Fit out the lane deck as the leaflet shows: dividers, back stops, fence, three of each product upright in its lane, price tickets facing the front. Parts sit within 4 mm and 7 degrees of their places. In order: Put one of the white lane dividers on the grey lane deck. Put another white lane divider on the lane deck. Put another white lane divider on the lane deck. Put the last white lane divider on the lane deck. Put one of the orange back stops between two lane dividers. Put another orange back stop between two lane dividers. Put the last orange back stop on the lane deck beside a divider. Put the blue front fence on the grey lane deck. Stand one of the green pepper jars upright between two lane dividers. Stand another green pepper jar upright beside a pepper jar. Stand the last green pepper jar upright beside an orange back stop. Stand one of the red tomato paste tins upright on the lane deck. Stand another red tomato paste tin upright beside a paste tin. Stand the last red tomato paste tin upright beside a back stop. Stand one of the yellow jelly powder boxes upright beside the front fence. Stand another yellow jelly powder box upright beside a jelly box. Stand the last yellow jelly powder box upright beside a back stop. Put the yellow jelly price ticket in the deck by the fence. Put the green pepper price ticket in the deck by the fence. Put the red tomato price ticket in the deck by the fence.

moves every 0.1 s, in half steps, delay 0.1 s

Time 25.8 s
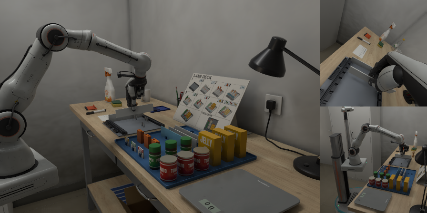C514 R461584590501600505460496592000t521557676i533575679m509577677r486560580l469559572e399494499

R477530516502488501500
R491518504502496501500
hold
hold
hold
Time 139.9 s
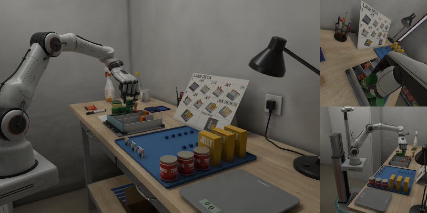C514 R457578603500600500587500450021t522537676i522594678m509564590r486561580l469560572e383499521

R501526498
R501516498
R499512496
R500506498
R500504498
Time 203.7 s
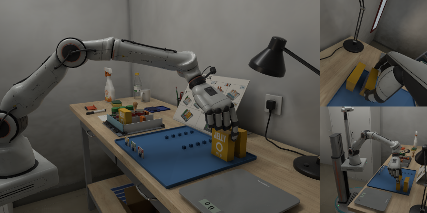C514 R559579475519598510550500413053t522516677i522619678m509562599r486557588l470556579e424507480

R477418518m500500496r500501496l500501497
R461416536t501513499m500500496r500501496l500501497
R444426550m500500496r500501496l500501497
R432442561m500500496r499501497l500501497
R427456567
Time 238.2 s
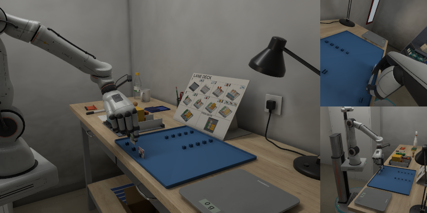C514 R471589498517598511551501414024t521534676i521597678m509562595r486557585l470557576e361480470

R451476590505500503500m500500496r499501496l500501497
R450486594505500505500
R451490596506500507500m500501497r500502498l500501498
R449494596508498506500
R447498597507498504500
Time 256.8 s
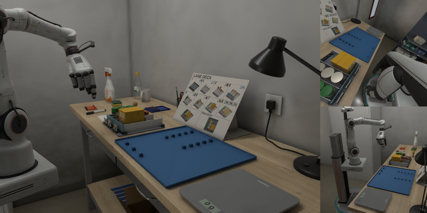C514 R417556554511597521550513414030t522531676i522602678m509561605r486558594l470556584e360480469

done
